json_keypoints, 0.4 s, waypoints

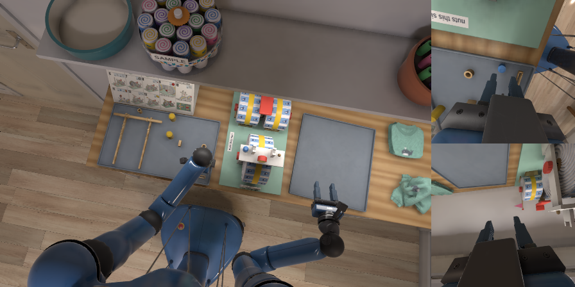R 411 -451 302, 87 -1 -50, -2 100 -7, 46. L 441 15 81, 1 -2 -100, -100 0 -1, 29. Base. Camera 276 -62 1312, 22 4 -98, 18 -98 0
{"right": {"points": [306.8, -448.8, 361.4, 411.6, -483.4, 303.9, 410.0, -417.7, 299.2]}, "left": {"points": [440.1, 16.8, 200.5, 416.8, 14.8, 80.3, 465.8, 14.9, 80.8]}, "base": [0.0, 0.0, 0.000]}

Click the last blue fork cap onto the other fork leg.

{"right": {"points": [306.9, -447.0, 362.1, 411.8, -481.6, 304.7, 410.1, -416.0, 299.9]}, "left": {"points": [446.5, 9.2, 145.0, 422.0, 9.2, 25.0, 471.0, 9.4, 25.0]}}
